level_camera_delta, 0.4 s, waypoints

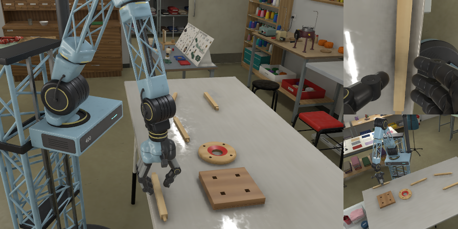R -29 685 895, 0 100 0, -98 0 -20, 35, tips 0 -31 176, 30 28 178, 0 28 178, -30 28 178. Camera 1683, 1 43 90, 100 -3 0

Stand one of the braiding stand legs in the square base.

R500524502500500500485t500508500i500492500m500492500r500492500
